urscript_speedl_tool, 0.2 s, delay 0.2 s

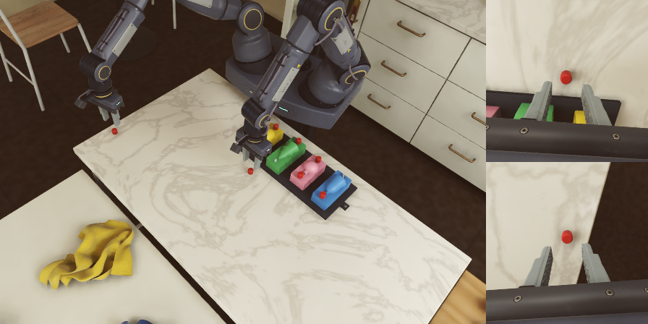R -391 1028 950, 1 100 0, -87 0 49, 38. L 83 1036 796, 0 100 0, -71 0 71, 38. Base. Camera 1956, 4 79 61, 100 -5 0

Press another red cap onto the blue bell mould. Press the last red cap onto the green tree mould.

speedl(in_tool([0.000, 0.000, 0.000, 0.00, 0.00, 0.00]), a=5) # right
rq_move(167) # right
speedl(in_tool([0.000, 0.000, 0.000, 0.00, 0.00, 0.00]), a=5) # left
rq_move(166) # left
set_base([0.000, 0.000, 0.00])
